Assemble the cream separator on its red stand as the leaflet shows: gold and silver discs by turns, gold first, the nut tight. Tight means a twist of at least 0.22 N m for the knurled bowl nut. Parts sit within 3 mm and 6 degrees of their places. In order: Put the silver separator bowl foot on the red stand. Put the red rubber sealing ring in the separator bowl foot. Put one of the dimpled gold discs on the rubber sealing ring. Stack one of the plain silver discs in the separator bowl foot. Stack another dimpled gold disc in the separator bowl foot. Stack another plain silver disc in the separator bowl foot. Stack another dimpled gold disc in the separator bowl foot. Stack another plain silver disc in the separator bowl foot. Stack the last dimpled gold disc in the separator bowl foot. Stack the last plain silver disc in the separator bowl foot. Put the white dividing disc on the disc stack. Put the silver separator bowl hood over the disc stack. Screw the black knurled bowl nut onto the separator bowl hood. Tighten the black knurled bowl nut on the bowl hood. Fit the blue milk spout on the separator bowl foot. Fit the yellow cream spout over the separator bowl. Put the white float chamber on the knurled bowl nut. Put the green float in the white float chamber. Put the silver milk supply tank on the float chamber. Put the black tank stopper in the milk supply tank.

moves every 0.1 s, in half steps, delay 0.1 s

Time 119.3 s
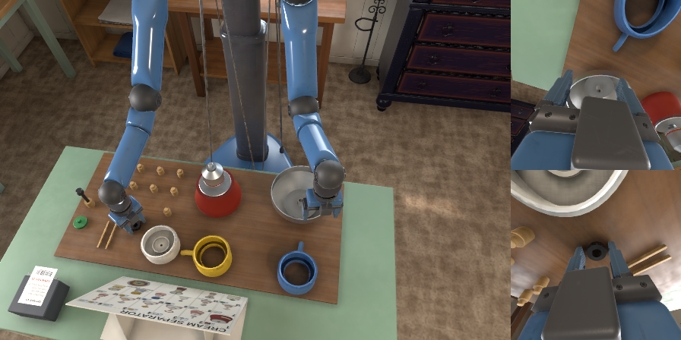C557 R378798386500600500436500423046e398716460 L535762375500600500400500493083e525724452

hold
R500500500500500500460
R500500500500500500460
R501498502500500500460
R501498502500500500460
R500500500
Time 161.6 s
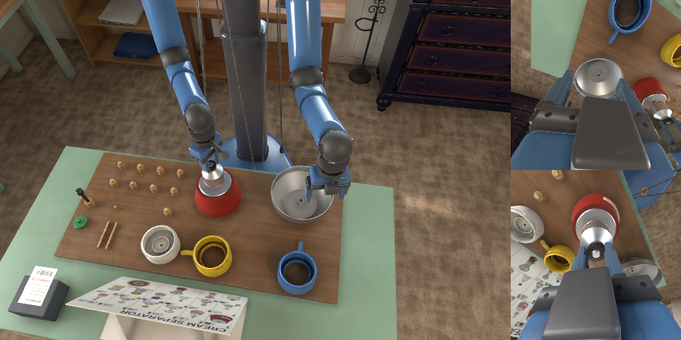C557 R450747414500600500556501583033e423701488 L535731375500600500400500493083e525694452

hold
hold
hold
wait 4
R499494503500500500514 L499498503500500500460
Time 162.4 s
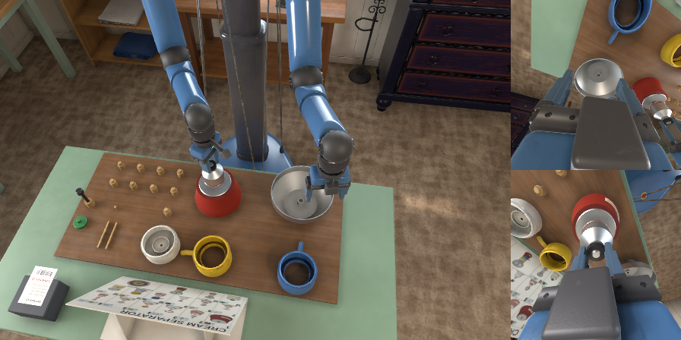C557 R450747414500600500551501586033e423701488 L535732375500600500400500493083e525694452

L499498503500500500460
L501500502500500500460
L501500502500500500460
L501498502500500500460
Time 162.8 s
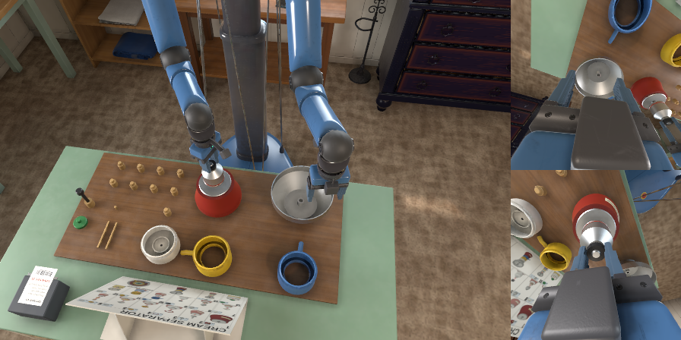C557 R450747414500600499551501586039e423701488 L535732375500600500400500493059e525694452

R500500500
hold
L499500498
hold
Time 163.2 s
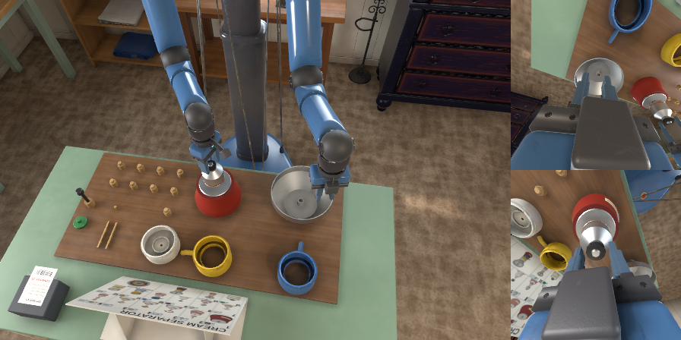C557 R450747414500600499551501586047e423701488 L535731375500600500400500493026e525694452

hold
R499486503 L498502496500496500500
R497464503500498500500 L495506485499490498500
R482454510500492500500 L493512470499482498500
